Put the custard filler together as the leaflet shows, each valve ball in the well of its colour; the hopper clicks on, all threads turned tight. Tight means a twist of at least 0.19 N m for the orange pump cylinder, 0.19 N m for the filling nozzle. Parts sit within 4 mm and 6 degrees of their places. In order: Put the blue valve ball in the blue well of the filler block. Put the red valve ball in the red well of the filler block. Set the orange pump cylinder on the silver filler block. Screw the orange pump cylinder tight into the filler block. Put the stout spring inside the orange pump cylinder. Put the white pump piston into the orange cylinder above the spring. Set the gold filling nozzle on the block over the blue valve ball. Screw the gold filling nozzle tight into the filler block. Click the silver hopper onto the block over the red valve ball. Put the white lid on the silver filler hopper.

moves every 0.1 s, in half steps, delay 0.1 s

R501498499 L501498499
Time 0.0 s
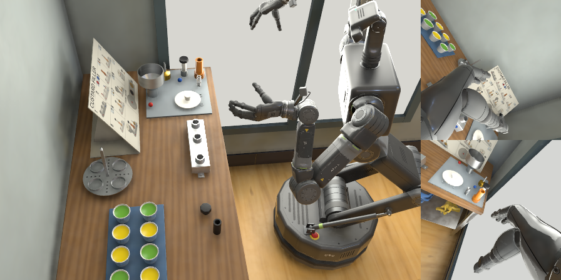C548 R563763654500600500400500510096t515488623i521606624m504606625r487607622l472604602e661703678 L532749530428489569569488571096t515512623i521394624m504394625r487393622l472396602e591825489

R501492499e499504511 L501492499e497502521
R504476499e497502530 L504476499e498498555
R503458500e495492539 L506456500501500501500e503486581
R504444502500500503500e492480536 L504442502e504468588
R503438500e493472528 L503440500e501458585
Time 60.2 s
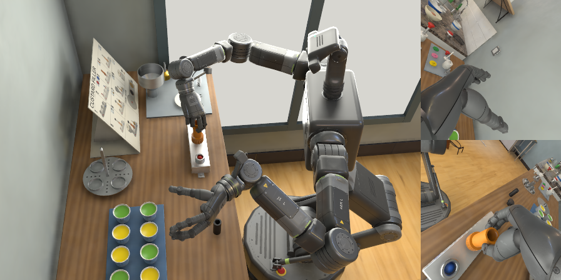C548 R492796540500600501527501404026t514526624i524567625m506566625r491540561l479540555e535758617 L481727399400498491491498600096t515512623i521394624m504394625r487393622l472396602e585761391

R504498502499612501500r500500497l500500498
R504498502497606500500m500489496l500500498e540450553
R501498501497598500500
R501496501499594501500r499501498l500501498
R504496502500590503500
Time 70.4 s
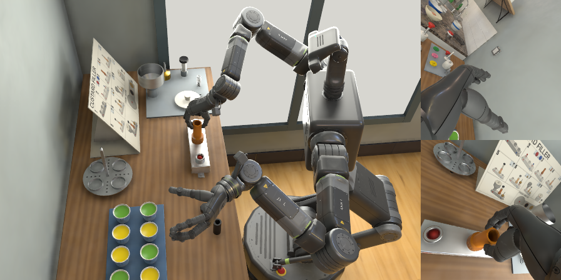C548 R492797539500600500404500528026t509526623i524566625m506568625r490540563l479539556e539729606 L481728398400498491491497600096t515512623i521394624m504394625r487393622l472396602e585761391

Rt512527491m499484494r500500497l500500498
Rt512528491i498489497r500500497l500500498
Rt512528491l500500498
R501496501500516500500r500501498l500501498
R501498501500538500500t512527490i497487496
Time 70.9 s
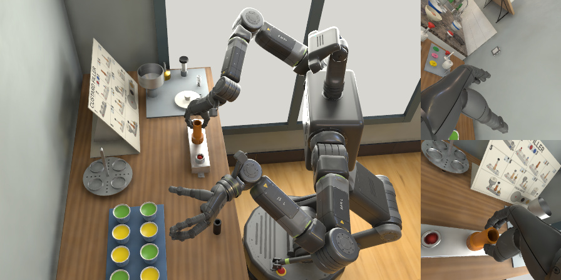C548 R492796539500600500405500530025t510527624i525566625m506568625r491540559l479540553e539729606 L481728399400498491491498600096t515512623i521394624m504394625r487393622l472396602e585761391

R500498500500552500500
R500498500500556500500t513527490r499501499l500501499
R501498501500542500500
R503498503500522500500
Rt513527490r500501499l500501499
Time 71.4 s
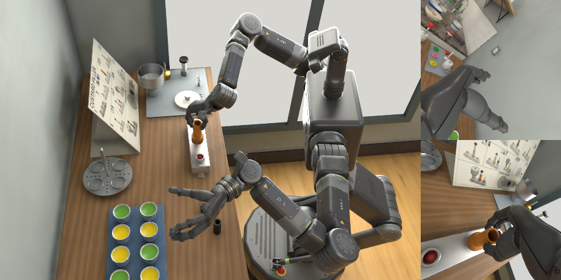C548 R492796539500600500422500563024t512527624i525565625m506567625r490541557l478541552e536729597 L481728399400498491491497600096t515512623i521394624m504394625r487393622l472396602e585761391

hold
hold
R501498501500522500500e499494474
R501498501500542500500
R501498501500554500500
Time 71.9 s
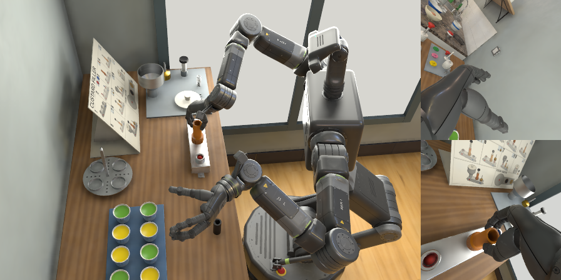C548 R492796539500600500428500569024t512527624i525565625m506567625r490542556l478542551e536729593 L481728399400498491491498600096t515512623i521394624m504394625r487393622l472396602e585761391

R503498503500554500500t514528490i496488496m499484493r500501499
R504498504500538500500
R507498505
Rt502521492i498491497m500481493
Rt491514494i499494498m500486495
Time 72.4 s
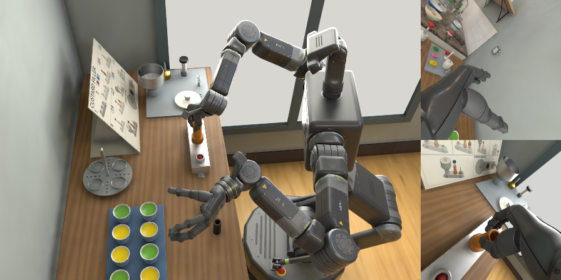C548 R490797539499600500451500587007t529541620i523560623m505567624r490543555l478542551e535730588 L480728399400498491491498600096t515512623i521394624m504394625r487393622l472396602e585761391

Rt489509496
Rt490506498i499497499m500489496r500500501l500500501
Rt489494502i500504500m501497498r500498503l501498504
Rt487480505i501513502m501506500r500498506l501498506
Rt486476505i501515502m500509501r500498509l501498507
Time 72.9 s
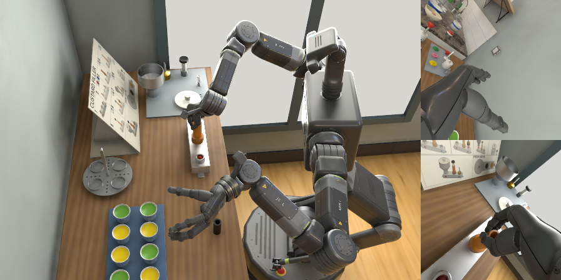C548 R491797539499600500451500587009t530541620i523562624m506567625r490542557l478541553e535730588 L481728399400498491491498600096t515512623i521394624m504394625r487393622l472396602e585761391

Rt484475504i501513502m500509501l500499503
Rt487484500i500506500m500506500l500500502
Rt496495500i500501500m500502500l500500502
Rt501502500
R500498503500482500500m500499500r500500501
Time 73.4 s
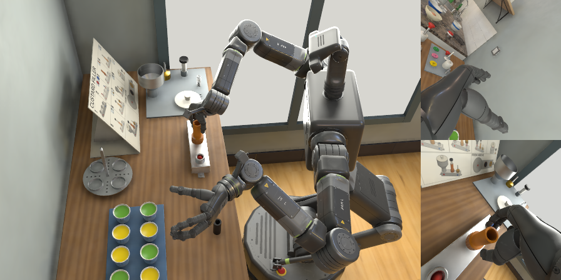C548 R493796539500600500451500587048t512513624i524576625m506577625r490540565l479540558e535730588 L482727399400498491491498600096t515512623i521394624m504394625r487393622l472396602e586761391

R503498503500452500500
R504496504500428500500e514486555
R504496504500418500500
R501496504499418501500t500505500i500494500m500495500l500499500
R503498503499418501500e517506573
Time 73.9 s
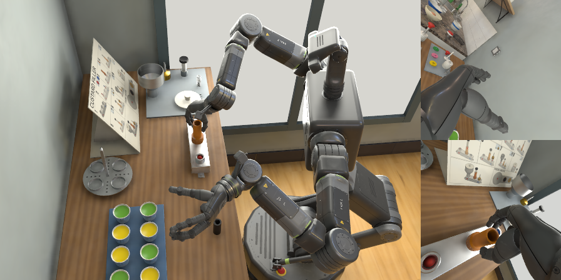C548 R492796540500600500416500555043t515517625i524576626m506576625r490540566l479540560e538729601 L481727399400498491491498600096t515512623i521394624m504394625r487393622l472396602e585761391

R501498501500434500500t500505500i500494500m500495500
R501498501500462500500t500505500i500494500m500495500
Rt500505500i500494500m500495500
Rt500505500i500494500m500495500
Rt500500499i500499500m500495500
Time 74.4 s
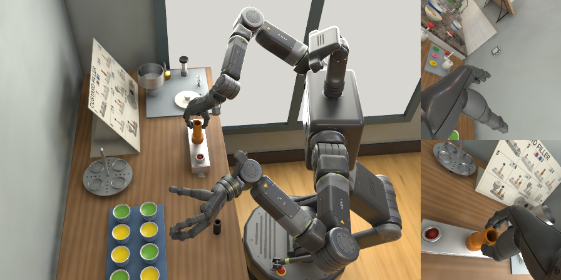C548 R492796540500600500402500520029t515523625i524567626m506568625r490540566l478539560e540730609 L481728399400498491491498600096t515512623i521394624m504394625r487393622l472396602e586761391

Rt501507499i499495499m500498499
R503498503500518500500t502518495i498490497m500493497r500500497l501501498
R503498503500550500500t503529491i498485495m499489495
R501498501500570500500t503527491l501501497e484490431
R501498501500570500500t506529490i497485495m499487495r500500497l501500497
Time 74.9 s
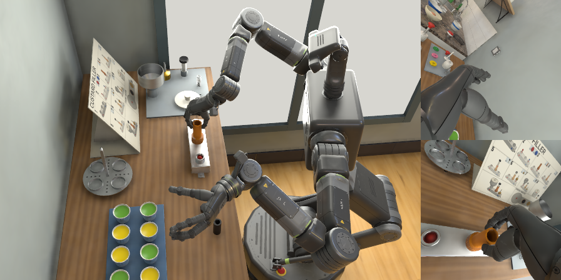C548 R492796540500600500408500539025t511525624i525565626m506566625r490540564l479540558e538729602 L481728399400498491491498600096t515512623i521394624m504394625r487393622l472396602e586761391

R503498503500550500500t510530490i497485495m500486494
Rt514529490m500485494r500500497l500500498
R503496503500508500500t516529490r500500497l500500498
hold
Rt517529490r500500497l500501498
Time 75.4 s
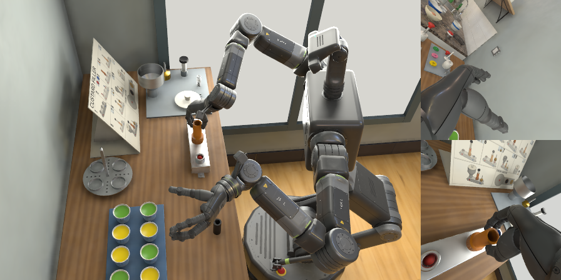C548 R492797540500600500423500563023t506527623i526564625m507566625r491540560l479540555e537729597 L481727399400498491491498600096t515512623i521394624m504394625r487393622l472396602e585761391

hold
Rt518530490i496485495r499501498l500501498
R503496503t519530489
hold
Rt519530489r500501499l500501499
hold
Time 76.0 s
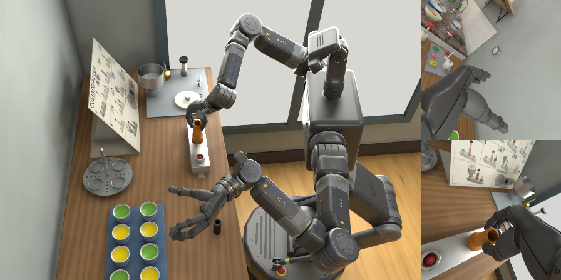C548 R492796539500600500422500563024t514526624i526564625m506566625r490541557l478541551e537729597 L481728399400498491491498600096t515512623i521394624m504394625r487393622l472396602e585761391

hold
Rt506516496i497492498m499492497
Rt499500500i500499500m500499500r500499501l500499500
Rt499499500i500501500m500501500
R503498503500500500500t500499500i500502500m500502500
R504498502500500500500t500499500i500502500m500502500
R504494502t500498500i500503500m500503500
R501476501500502500500t500493500i499509500m500508500r500500503l500500501
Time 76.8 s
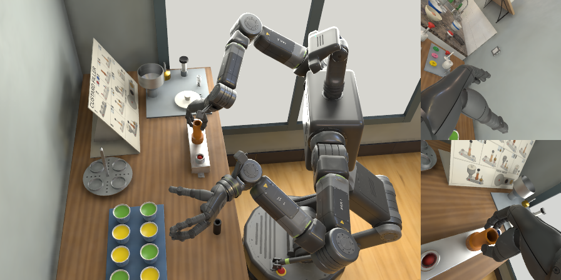C548 R492796540500600500423500563030t514523625i526567626m506569625r490540557l478541551e537729597 L481728399400498491491498600096t515512623i521394624m504394625r487393622l472396602e585761391

R501458504t501494500i498510499m500507500r500499504l501499505
R502450520506494500500t501496500i498507500l500500504
R502454538510488499500i499502500m500501500r500500505l500499503
R503470548510486499500l500500502e521478532
R502484544507488499500r500501503
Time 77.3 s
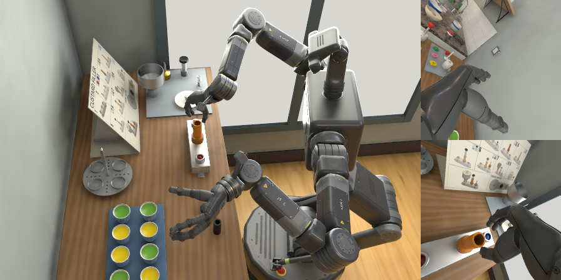C548 R492787546500600505419498559044t515517625i524576626m506576626r490540563l478540556e540724602 L481728399400498491491498600096t515512623i521394624m504394625r487393622l472396602e585761391

R503496527r500500502l501500502
R502498511503496500500t500501500r500500502
Rl500500502
hold
hold
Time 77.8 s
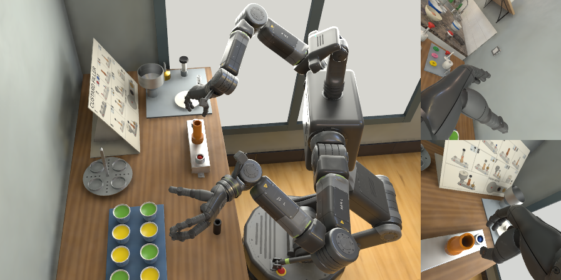C548 R492786549500600507417496556043t515518625i524576626m506576626r490540566l478540558e542723604 L481728399400498491491498600096t515512623i521394624m504394625r487393622l472396602e585761391

Rl500499501
Rl501499501
R501500501
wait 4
Rt500497501i499504501m500496498
Rt500488501i497514501m499482487
Rt500478500i494523500m499470468
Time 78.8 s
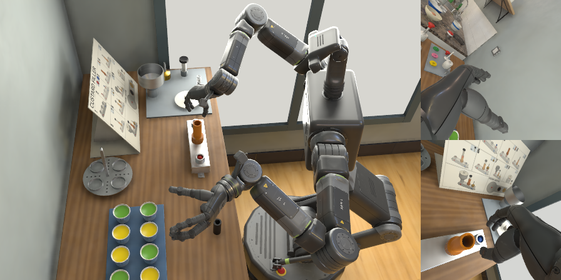C548 R492787549500600507417496556046t515514625i523581627m506570622r490540566l479539560e541723604 L481728399400498491491498600096t515512623i521394624m504394625r487393622l472396602e585761391

Rt501474498i494524497m500474458
Rt501480497i494516496m501485466
Ri496507498m501498482
Ri498503499m500499491
Rt500499500m500500495
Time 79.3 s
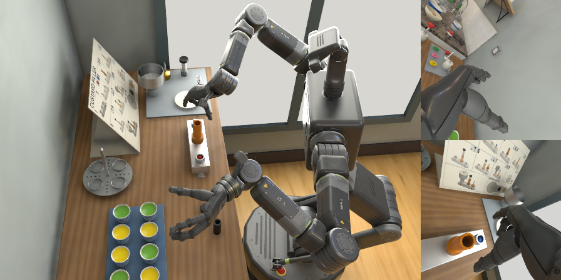C548 R492787549500600507417496556072t516488623i515606624m506544577r490540566l479539560e541723604 L481728399400498491491498600096t515512623i521394624m504394625r487393622l472396602e585761391

hold
hold
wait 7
R503494524504496499500t500505501i500488502
R503492548510488499500t500511501i500483502
R503494572514482498500t500512501i500483501
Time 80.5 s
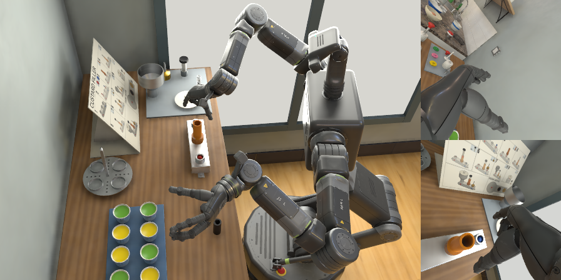C548 R492786551501600509416496554066t516490624i515600625m506544574r490540566l479539560e543723607 L481728399400498491491497600096t515512623i521394624m504394625r487393622l472396602e585761391

R504498585517476498500t500513500i500488500
R504502591521472497500t500512500i500488500e535498566
R505504592524470497500t500513500i500487500e539498564
R504506588524468497500t500513500i500488500e540502563
R505508587523468496500t500512500i500495500e540510563
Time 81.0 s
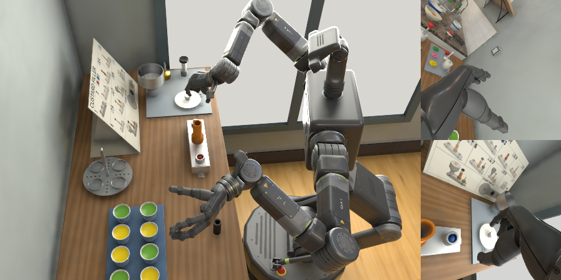C548 R492787573499597526406490533035t516510624i515577625m506544574r490540566l479539560e551723624 L481727399400498491491498600096t515512623i521394624m504394625r487393622l472396602e585761391

R504508585523470496500t500510500i500495500e543508560
R504510582524470497500t499500500i500496500
R503510581524468497500t500508498i501485497m500500498r500500498l500500498
R506510581524468497500t500502500i500499500m500500501r499500500l500500499
R505512584524468497500t500507499i500495499m501500500
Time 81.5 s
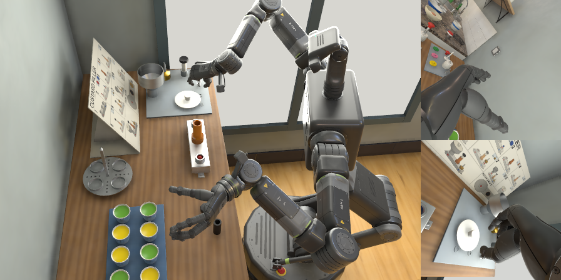C548 R492789594492590544401489505018t515522624i516565624m506543573r490540565l479539559e562727639 L481728399400498491491498600096t515512623i521394624m504394625r487393622l472396602e585761391

R505516584523470498500t500500501i499507501m500500501r500500501l500500501
R504518585521470497500e559550563
R505520587523470496500e562562563
R505522587523470496500e563572559
R504524582520472498500e562570549
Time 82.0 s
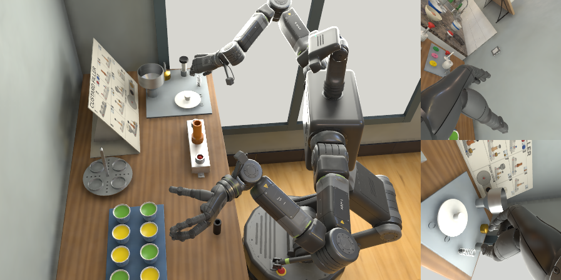C548 R493793615481580557403494477019t515523624i515571625m506543574r490540566l479539559e577740654 L481727399400498491491498600096t515512623i521394624m504394625r487393622l472396602e586761391

R503526572517478498500e556560538
R504528561514482498500
R502528541510486499500
R501526526507490499500
R502518511506494500500
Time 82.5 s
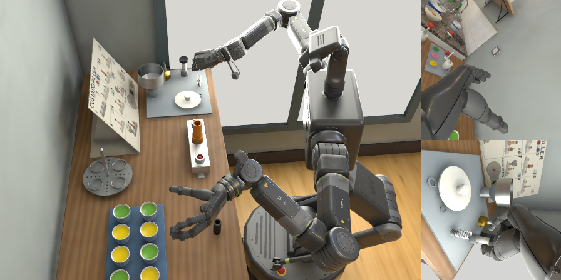C548 R493799630472573563408499460019t515523624i515571625m506543574r490540566l479539559e587750660 L482727399400498491491498600096t515512623i521394624m504394625r487393622l472396602e586761391

hold
hold
R500498500
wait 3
R499498499
hold
